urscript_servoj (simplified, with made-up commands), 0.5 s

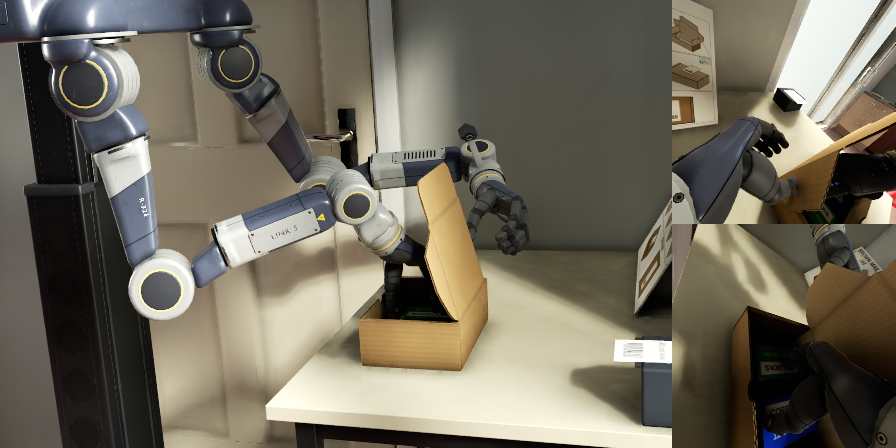R joints -16 16 -11 90 17 -70 -29, 456 36 48, 6 -3 -100, 57 82 1, 74, tips 15 1 124, 21 90 125, 4 91 125, -12 91 122, -27 91 109. L joints 41 37 -35 60 86 -81 -13, 544 167 142, -28 -82 -50, -95 33 -1, 43, tips 13 -20 124, 21 -78 126, 4 -77 125, -12 -78 122, -27 -80 109. Torso joints 589. Base. Camera 817 -1288 498, -34 92 -21, 94 33 -7
right: servoj([-0.2866, 0.2733, -0.2005, 1.5757, 0.3006, -1.2280, -0.5068])
right: rq_move(58)
right: set_thumb([0.015, 0.001, 0.124])
right: set_index([0.021, 0.090, 0.125])
right: set_middle([0.004, 0.091, 0.125])
right: set_ring([-0.012, 0.091, 0.122])
right: set_little([-0.027, 0.091, 0.109])
left: servoj([0.7121, 0.6539, -0.6078, 1.0543, 1.5053, -1.4084, -0.2252])
left: rq_move(142)
left: set_thumb([0.013, -0.020, 0.124])
left: set_index([0.021, -0.078, 0.126])
left: set_middle([0.004, -0.077, 0.125])
left: set_ring([-0.012, -0.078, 0.122])
left: set_little([-0.027, -0.080, 0.109])
set_torso([0.589])
set_base([0.000, 0.000, 0.0000])

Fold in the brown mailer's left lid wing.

right: servoj([-0.2860, 0.2645, -0.2009, 1.5530, 0.2983, -1.2088, -0.5138])
right: rq_move(98)
right: set_thumb([0.017, 0.008, 0.125])
right: set_index([0.021, 0.092, 0.125])
right: set_little([-0.027, 0.093, 0.108])
left: servoj([0.6757, 0.5824, -0.6660, 1.1781, 1.4746, -1.3172, -0.1330])
left: rq_move(123)
left: set_thumb([0.017, -0.014, 0.125])
left: set_ring([-0.012, -0.079, 0.122])
set_torso([0.588])
set_base([0.000, 0.000, -0.0001])
